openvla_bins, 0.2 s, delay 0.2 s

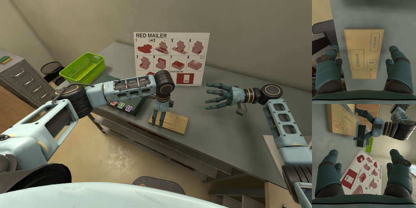R 242 -31 569, -95 2 32, -28 -53 -80, 112, tips 18 -66 131, 19 66 131, -19 66 131, -19 -66 131. L 29 50 631, 0 58 81, 37 -76 54, 112, tips 18 65 131, 19 -65 131, -19 -64 132, -19 65 132. Base. Head 10 54. Camera 1395, 0 -58 -81

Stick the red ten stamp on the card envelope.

128 128 128 128 128 128 255 128 128 128 128 128 128 128 128 128 128 128 128 128 128 128 129 128 128 255 128 128 128 128 128 128 128 128 128 128 128 128 128 128 128 128 128
